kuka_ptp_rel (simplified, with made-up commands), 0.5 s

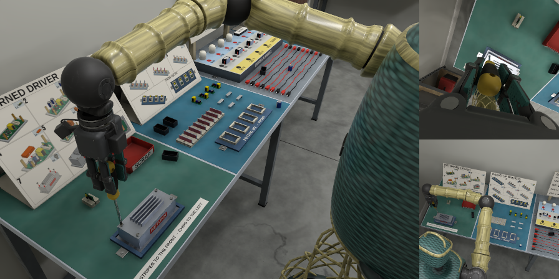R joints 100 -2 86 89 -80 -86 -99, 617 312 216, 0 1 -100, 16 -99 -1, 31. Torso joints 636. Base. Camera 197 647 726, 37 -69 -62, -87 -49 3

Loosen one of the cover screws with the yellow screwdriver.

PTP_REL {A1 -1.02, A2 0.29, A3 1.88, A4 0.25, A5 -1.19, A6 -1.68, A7 -38.24}
GRIP(25.4)
